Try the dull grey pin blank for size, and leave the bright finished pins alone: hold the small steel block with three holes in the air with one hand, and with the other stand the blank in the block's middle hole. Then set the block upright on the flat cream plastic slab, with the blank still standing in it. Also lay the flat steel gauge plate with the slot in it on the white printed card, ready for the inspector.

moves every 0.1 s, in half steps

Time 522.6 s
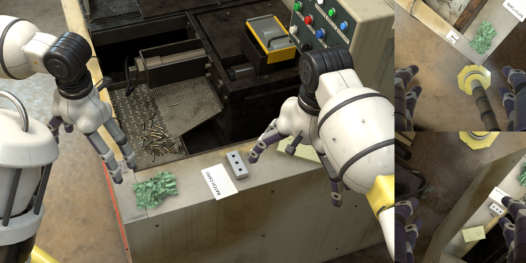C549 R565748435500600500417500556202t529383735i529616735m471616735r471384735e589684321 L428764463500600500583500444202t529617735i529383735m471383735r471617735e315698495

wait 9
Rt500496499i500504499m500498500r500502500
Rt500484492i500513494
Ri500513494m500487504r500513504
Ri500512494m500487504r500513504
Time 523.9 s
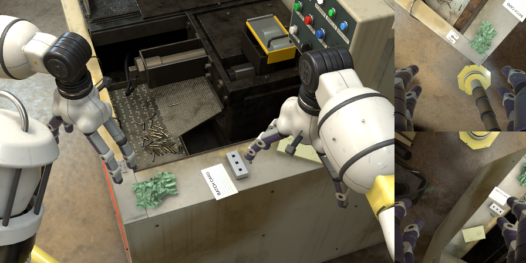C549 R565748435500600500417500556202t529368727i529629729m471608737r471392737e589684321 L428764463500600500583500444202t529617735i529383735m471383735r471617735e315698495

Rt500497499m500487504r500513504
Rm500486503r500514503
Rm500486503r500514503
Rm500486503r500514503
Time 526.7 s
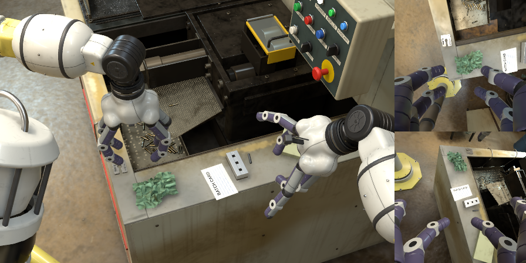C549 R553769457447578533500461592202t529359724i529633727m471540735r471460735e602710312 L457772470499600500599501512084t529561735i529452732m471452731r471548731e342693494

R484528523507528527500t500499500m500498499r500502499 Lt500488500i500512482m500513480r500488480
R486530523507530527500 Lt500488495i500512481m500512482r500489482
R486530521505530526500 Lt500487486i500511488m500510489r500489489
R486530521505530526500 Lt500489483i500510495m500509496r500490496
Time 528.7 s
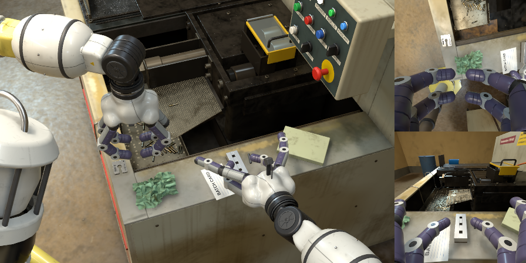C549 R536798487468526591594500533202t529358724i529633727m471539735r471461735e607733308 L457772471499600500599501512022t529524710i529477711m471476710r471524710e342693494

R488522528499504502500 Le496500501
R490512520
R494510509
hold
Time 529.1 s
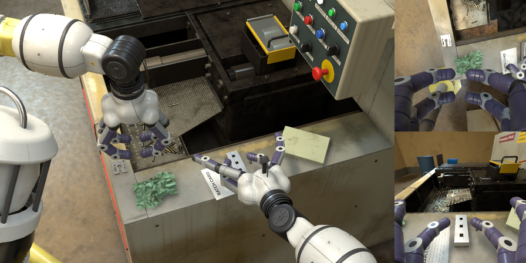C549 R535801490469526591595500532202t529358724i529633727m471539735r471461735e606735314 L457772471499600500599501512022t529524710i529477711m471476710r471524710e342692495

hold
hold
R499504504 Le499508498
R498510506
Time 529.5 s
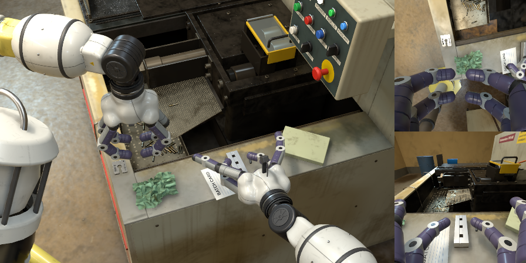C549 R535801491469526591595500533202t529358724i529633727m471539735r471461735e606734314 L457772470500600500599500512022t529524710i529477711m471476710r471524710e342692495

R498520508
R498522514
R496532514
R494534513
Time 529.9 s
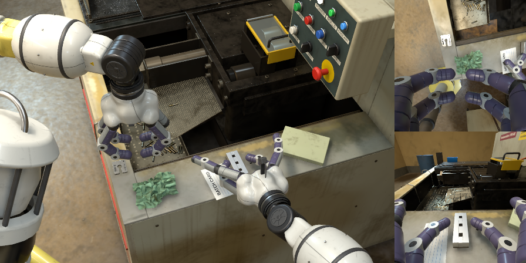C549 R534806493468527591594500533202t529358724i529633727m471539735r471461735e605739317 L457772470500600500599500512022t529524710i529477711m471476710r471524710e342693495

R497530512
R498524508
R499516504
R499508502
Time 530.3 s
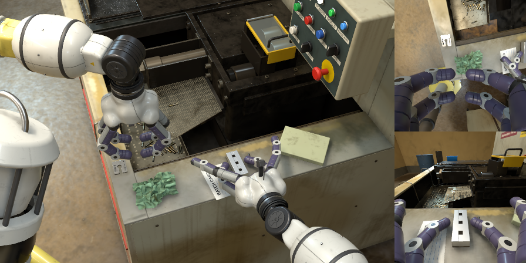C549 R534811495468526591594500533202t529358724i529633727m471539735r471461735e604744318 L457772471500600500599500512022t529524710i529477711m471476710r471524710e342693495

R500504500
hold
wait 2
Rm500495502r500505502
Rm500488497r500512497
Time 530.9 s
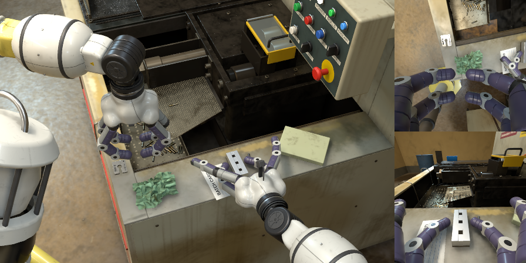C549 R534811495469526591595500533202t529358724i529633727m471538735r471462735e604744318 L457772470500600500599500512022t529524710i529477711m471476710r471524710e342693495

Rm500488497r500512497
Rm500488496r500512496
Rm500488496r500512496
hold
R500500500t500499499
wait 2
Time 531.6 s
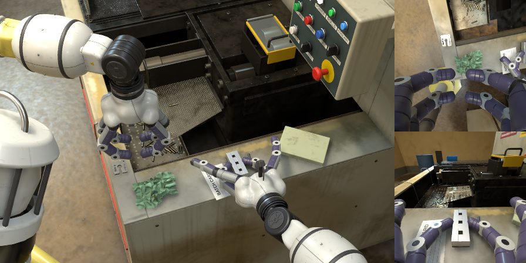C549 R534811495469526591595500533202t529357723i529633727m471531733r471470733e604745319 L457772470500600500599500512022t529524710i529477711m471476710r471524710e342693495

R500494500 L510502503
R500488500 L521506506
R501476496 L541512509
R502468492 L561516512
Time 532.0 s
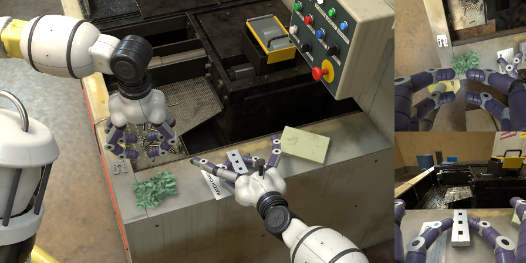C549 R534808495469526591595500532202t529357723i529633727m471531733r471470733e604743318 L463774472499600499599501512022t529524710i529477711m471476710r471524710e346694495

R504458476500498500500 L582520518
R506456460502496501500 L598524522
R510458440502496501500 L603526523
R511460428500494500500 L603526523e588512482
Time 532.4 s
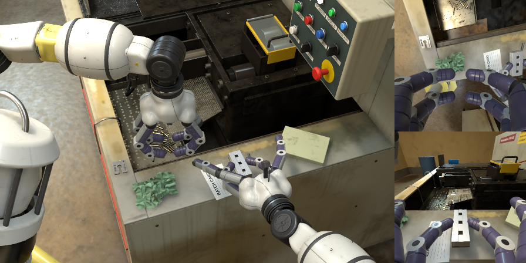C549 R535801487468525591594500534202t529357723i529633727m471531733r471470733e607737310 L480778476498600498599502512022t529524710i529477711m471476710r471524710e365697493

R511458418500492500500 L603526525e587510477
R514458415502492501500 L603526523
R514464415502492501500 L605526524
R512462416501492502500 L603528525
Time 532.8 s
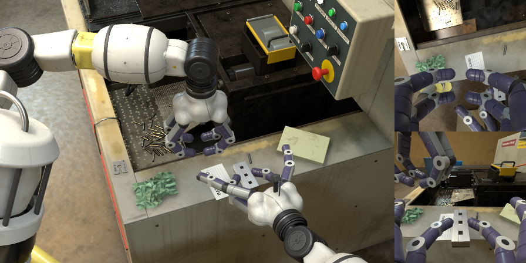C549 R538793468464525590593500538202t529357723i529633727m471531733r471470733e610734291 L504784482497600498599503512022t529524710i529477711m471476710r471524710e386701487

R512460414501492502500 L605526526
R512460414502492501500 L605526524
R512466424502492501500 L603524523
R508472438502492501500 L601526525
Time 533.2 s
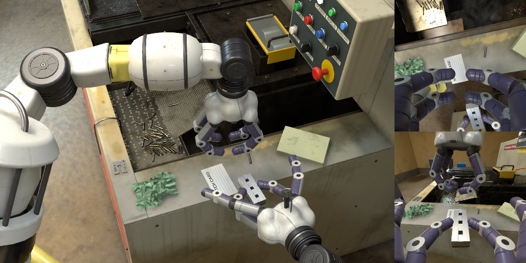C549 R541785451460524588591500541202t529357723i529633727m471531733r471470733e611736270 L526789487498600497599503512022t529524710i529477711m471476710r471524710e408709477

R505480456 L597528524
R501486471501496502500 L591530522
R499492487 L576538518
R501498496 L560548516
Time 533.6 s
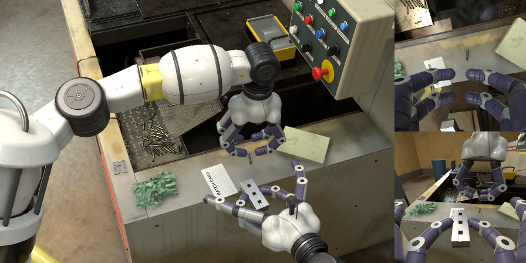C549 R542783445458524588590500543202t529357723i529633727m471531733r471470733e610740261 L543796491498600496599503512022t529524710i529477711m471476710r471524710e430718460

L538560512
L521568508
L509568504
L503560503
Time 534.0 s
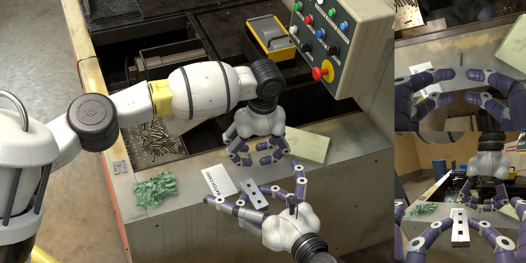C549 R541783445458523588590500543202t529357723i529633727m471531733r471470733e610741261 L546809492498600499599502512022t529524710i529477711m471476710r471524710e436727455

L501544502
L502528501
L502512501
L500506500
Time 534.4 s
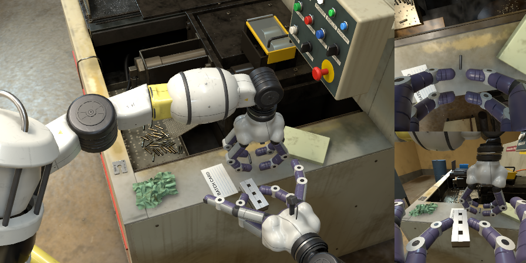C549 R541783445458523588590500543202t529357723i529633727m471531733r471470733e610741261 L547816493499600500599501512022t529524710i529477711m471476710r471524710e435730457

hold
hold
L500504500
L500510500
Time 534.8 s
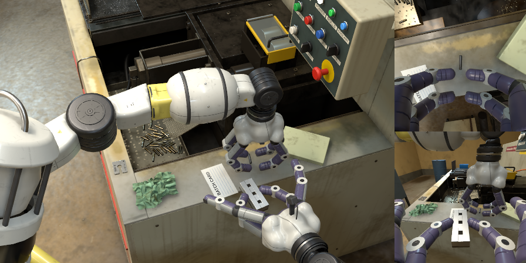C549 R541783445458523588590500543202t529357723i529633727m471531733r471470733e610741261 L547816493500600500599500512022t529524710i529477711m471476710r471524710e434730458

L499518502500502500500
L499524502
L499528502500502500500
L499528502501502498500
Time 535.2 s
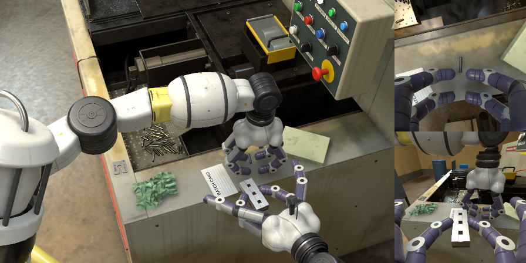C549 R541783445458523588590500543202t529357723i529633727m471531733r471470733e610741261 L546822493499600500599501511022t529524710i529477711m471476710r471524710e435732458

L499522502501502498500
L499516502
L500510500
L500506500
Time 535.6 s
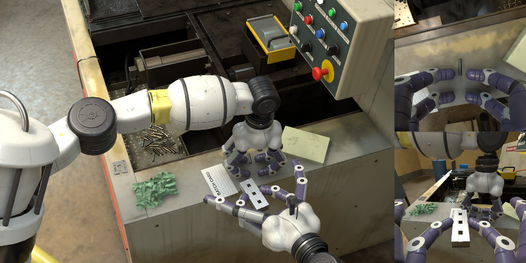C549 R541783445458523588590500543202t529357723i529633727m471531733r471470733e610741261 L547825493500600500599500510022t529524710i529477711m471476710r471524710e434734459

hold
hold
L501500498
hold
Lt500494500i500505500m500505500r500495500
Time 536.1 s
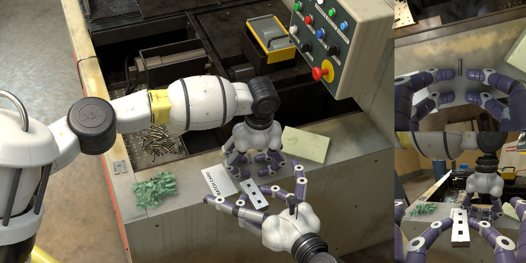C549 R541783445458523588590500543202t529357723i529633727m471531733r471470733e610741261 L546825493500600500599500510022t529524710i529477711m471476710r471524710e434734459

hold
Li500505500m500505500r500495500
Lt500497500i500505500m500505500r500495500
Li500505500m500505500r500495500
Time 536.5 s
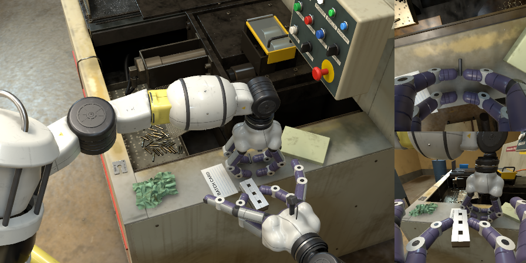C549 R541783445458523588590500543202t529357723i529633727m471531733r471470733e610741261 L546825493500600500599500510009t529517710i529482711m471482710r471518710e434734459

Lt500497500i500505500m500505500r500495500
Lt500497500i500505500m500505500r500495500
Lt500496500i500505500m500505500r500495500
Lt500496500i500504500m500504500r500496500
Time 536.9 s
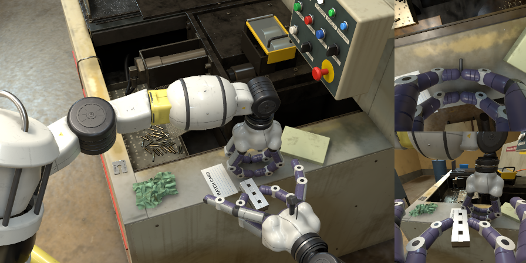C549 R541783445458523588590500543202t529357723i529633727m471531733r471470733e610741261 L546825493500600500599500510000t529514710i529488711m471488711r471512710e434734459

Lt500500499i500502499m500501500r500499500
Lt500499498i500504497m500503498r500497498
Lt500498498i500505496m500504497r500496497
Lt500496498i500505497m500505497r500495497
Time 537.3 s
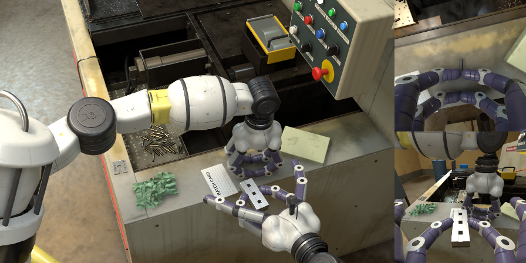C549 R541783445458523588590500543202t529357723i529633727m471531733r471470733e610741261 L547825493500600500599500510000t529514710i529489711m471489711r471511711e434734459

hold
L500500500
hold
hold
L500498500
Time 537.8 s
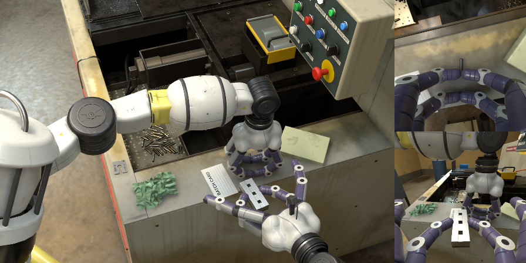C549 R541783445458523588590500543202t529357723i529633727m471531733r471470733e610741261 L546825493500600500599500510000t529514710i529489711m471489710r471511710e434734459

L500494500
L500488500
L500480500
L498472499
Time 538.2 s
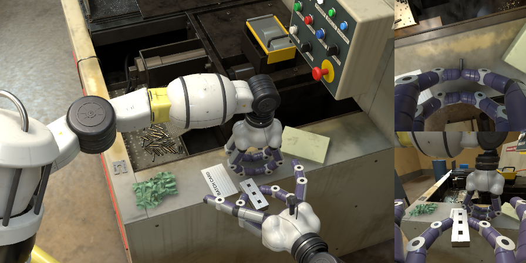C549 R541783445458523588590500543202t529357723i529633727m471531733r471470733e610741261 L547822493500600500599500510000t529514710i529489711m471489710r471511710e434733459

L499462498496500499500
L498456493490498497500
L494452490483498495500
L490456483474496495500
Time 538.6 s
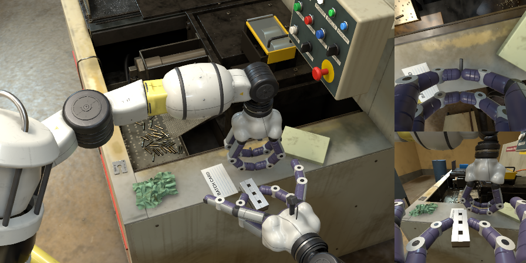C549 R541783445458523588590500543202t529357723i529633727m471531733r471470733e610741261 L546813491503600492599498511000t529514710i529489711m471489710r471511710e432729461

L489458480467494493500
L487460478463494490500
L485462477461494490500
L486462476459494489500
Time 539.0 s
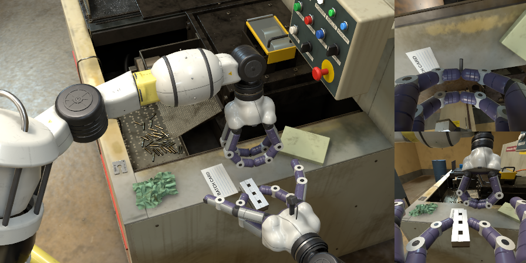C549 R541783445458523588590500543202t529357723i529633727m471531733r471470733e610741261 L544804485511594469598494517000t529514710i529489711m471489710r471511710e427730466

L488462474459492489500
L486464476459492491500
L486466474459494491500
L486466474459494489500
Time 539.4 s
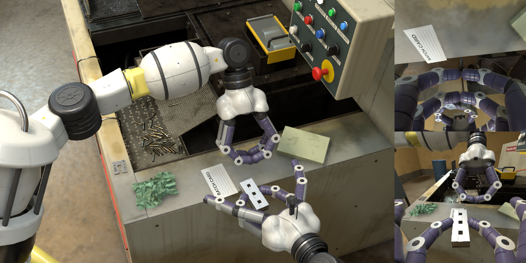C549 R541783445458523588590500543202t529357723i529633727m471531733r471470733e610741261 L542795479520582446597492523000t529514710i529489711m471489710r471511710e421734472

R500498500 L486466474459494489500
L484464475459494489500
L487464472457494489500
L489466472457494489500
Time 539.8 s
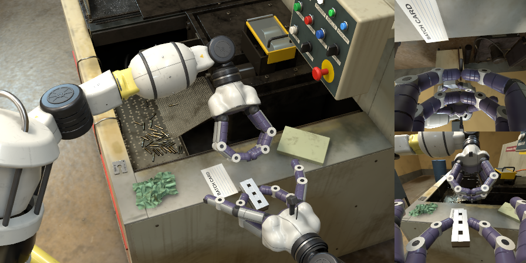C549 R541783445458523588590500543202t529357723i529633727m471531733r471470733e610741261 L540787472528563428595492530000t529514710i529489711m471489710r471511710e412742479

L489466472457494489500
L487466472457494489500
L487468472459494489500e455558523
L487468472457494489500
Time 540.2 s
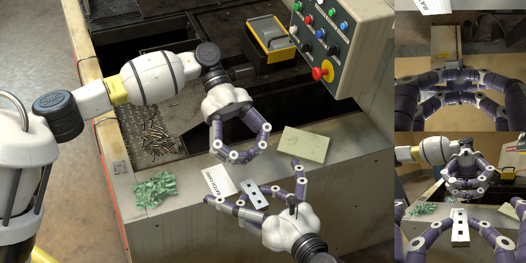C549 R541783445458523588590500543202t529357723i529633727m471531733r471470733e610741261 L538778466536539415593493537000t529514710i529489711m471489710r471511710e403752484

L487466472457494489500
L489468470459494489500
L490470468461494490500
L496476462467496491500
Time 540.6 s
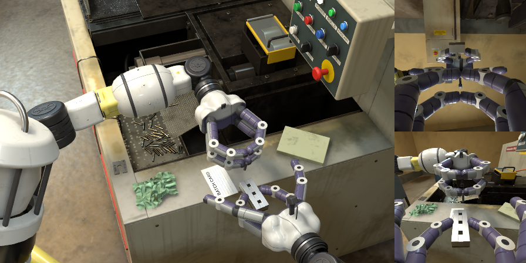C549 R541783445458523588590500543202t529357723i529633727m471531733r471470733e610741261 L536770459542514410591497542000t529514710i529489711m471489710r471511710e394766487

L503486459473496491500
L513494452483498493500
L520502447490498497500
L524506450494500498500
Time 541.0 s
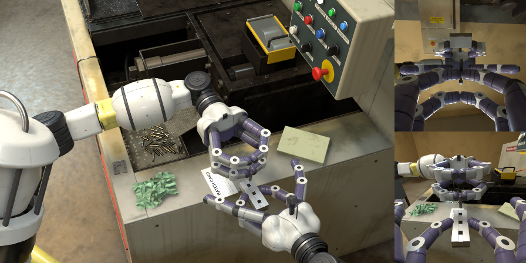C549 R541783445458523588590500543202t529357723i529633727m471531733r471470733e610741261 L539769449544505410590498544000t529514710i529489711m471489710r471511710e391774486

L520508456
L515506469
L510502480
hold
